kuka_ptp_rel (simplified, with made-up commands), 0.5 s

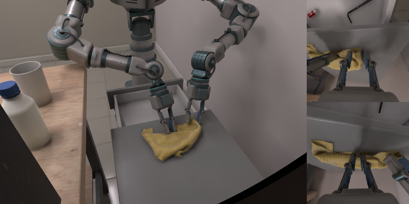R joints 76 25 -97 92 31 -61 74, 600 -50 620, 56 10 -82, -19 98 -1, 13. L joints 77 27 -91 88 57 -58 57, 586 50 626, 30 -23 -93, 21 96 -17, 32. Torso joints 211. Camera 1078 -239 1139, -76 21 -61, 29 96 -3

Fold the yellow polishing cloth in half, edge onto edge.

R: PTP_REL {A1 0.01, A2 -0.10, A3 0.05, A4 -0.20, A5 0.37, A6 0.10, A7 -0.37}
R: GRIP(8.8)
L: PTP_REL {A1 0.03, A2 0.08, A3 0.04, A4 0.15, A5 0.02, A6 -0.08, A7 0.04}
L: GRIP(16.3)
